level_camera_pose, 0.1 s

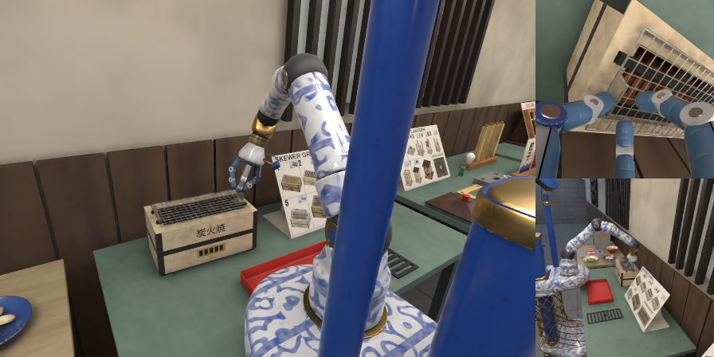R -72 425 939, -34 92 -19, -80 -39 -46, 25, tips 0 -20 147, 18 10 147, -18 10 147. Base. Camera 625, 2 38 92, 100 -5 0
R482606485466592481420461454025t500500500i500500500m500500500 B500500500

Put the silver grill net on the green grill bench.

R482610485466592481420461454024
